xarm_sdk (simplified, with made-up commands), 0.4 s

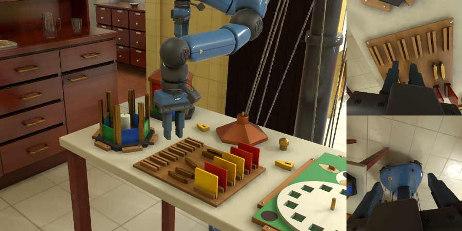R 449 -105 205, 0 0 -100, 0 -100 0, 94. L 259 597 82, 0 0 -100, -75 -66 0, 24. Base. Camera -34 1514 526, 28 -88 -38, -95 -31 1
right.set_servo_cartesian([448.8, -104.7, 205.1, -180.0, 0.0, 0.0])
right.set_gripper_position(850)
left.set_servo_cartesian([258.6, 596.6, 81.6, -179.9, -0.2, -48.5])
left.set_gripper_position(217)
base.move(0.0, 0.0, 0.0)

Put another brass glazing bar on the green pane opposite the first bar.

right.set_servo_cartesian([449.0, -104.8, 205.0, -180.0, 0.0, 0.0])
left.set_servo_cartesian([201.3, 616.5, 40.9, -180.1, 0.2, -42.9])
base.move(0.0, -0.1, 0.0)
